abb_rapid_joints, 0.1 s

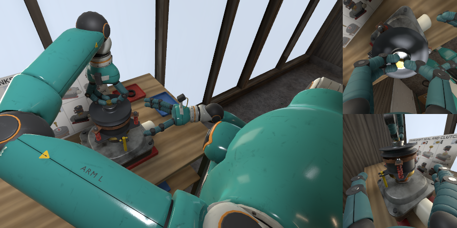R joints 12 17 -26 131 -150 37 -93, 422 16 215, 68 74 -5, 73 -68 -9, 126, tips 0 -81 143, 12 79 144, -12 79 144. L joints 100 46 -67 84 -82 99 -81, 504 103 278, 0 0 -100, -78 -63 0, 9, tips 0 16 129, 12 -8 131, -12 -12 131. Torso joints 480. Base. Camera 72 326 708, 44 -55 -71, -74 -67 7
T_ROB_R: MoveAbsJ [12.3,17.3,-26.0,130.7,-150.1,37.2,-93.3], vmax, fine, tool0;
T_ROB_R: g_MoveTo 126.1;
T_ROB_R: Set_thumb [0.0,-80.5,142.6];
T_ROB_R: Set_index [11.5,78.8,143.9];
T_ROB_R: Set_middle [-11.5,79.4,144.0];
T_ROB_L: MoveAbsJ [99.5,46.0,-67.2,84.2,-82.5,98.7,-80.7], vmax, fine, tool0;
T_ROB_L: g_MoveTo 9.1;
T_ROB_L: Set_thumb [0.0,16.1,129.3];
T_ROB_L: Set_index [11.5,-8.4,130.9];
T_ROB_L: Set_middle [-11.5,-11.7,130.9];
Set_torso [479.5];
Set_base [0.0,0.0,0.0];

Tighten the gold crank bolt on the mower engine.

T_ROB_R: MoveAbsJ [12.3,17.2,-26.1,130.7,-150.2,37.3,-93.3], vmax, fine, tool0;
T_ROB_R: Set_thumb [0.0,-81.1,142.1];
T_ROB_R: Set_index [11.5,78.9,143.8];
T_ROB_R: Set_middle [-11.5,79.3,144.1];
T_ROB_L: MoveAbsJ [98.4,46.1,-65.8,84.9,-82.9,99.4,-106.9], vmax, fine, tool0;
T_ROB_L: g_MoveTo 0.0;
T_ROB_L: Set_thumb [0.0,7.1,124.2];
T_ROB_L: Set_index [11.5,-0.6,126.1];
T_ROB_L: Set_middle [-11.5,-3.0,126.7];
Set_base [-0.2,0.0,0.0];
